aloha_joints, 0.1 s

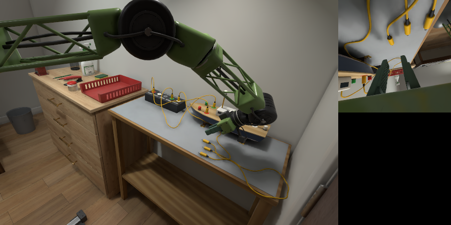R joints 16 76 50 32 88 36, 1021 -150 916, -31 63 -71, -90 -44 0, 31. Torso joints 816. Base. Camera 549 -622 1345, 43 77 -48, 88 -46 6
[0.285, 1.323, 0.877, 0.550, 1.538, 0.636, 0.30, 0.816, 0.000, 0.000, 0.000]

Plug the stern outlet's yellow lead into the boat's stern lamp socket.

[0.284, 1.335, 0.870, 0.548, 1.538, 0.633, 0.30, 0.816, 0.000, 0.000, 0.000]
